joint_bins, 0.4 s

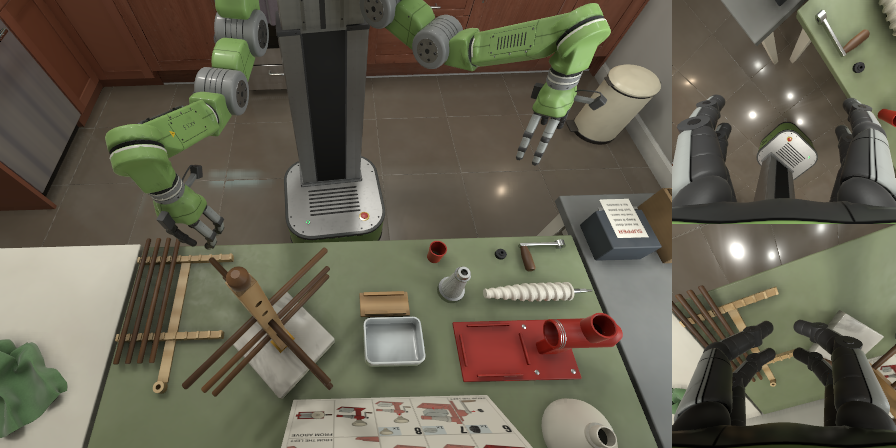R joints 17 9 56 53 121 154 31, 561 -323 188, 8 7 -99, 35 93 10, 22, tips 18 -19 146, 18 19 147, -18 19 146, -18 -19 147. L joints 43 -21 84 60 124 143 -144, 402 488 210, 15 13 -98, 71 -71 2, 126, tips 18 74 147, 18 -74 147, -18 -74 147, -18 74 147. Torso joints 692. Base. Camera 953 -60 854, -50 4 -86, 11 99 -2

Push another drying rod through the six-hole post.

132 150 86 121 126 67 124 44 128 128 128 128 128 128 128 128 128 128 128 128 128 128 128 128 128 128 128 255 128 128 128 128 128 128 128 128 128 128 128 128 128 128 128 128
